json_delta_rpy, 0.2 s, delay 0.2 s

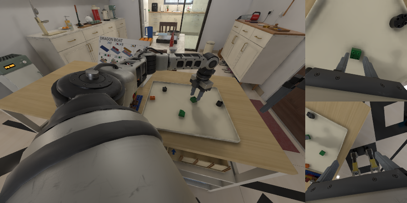R 402 27 263, 0 0 -100, 0 -100 0, 110. L 518 352 47, -1 -1 -100, -10 -100 1, 42. Base. Head 62 44. Camera 79 72 447, 34 63 -70, 88 -47 0

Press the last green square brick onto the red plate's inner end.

{"left": {"position": {"x": 0.1, "y": 0.3, "z": -9.6}, "rotation": {"roll": 0.0, "pitch": -0.6, "yaw": 0.5}}}
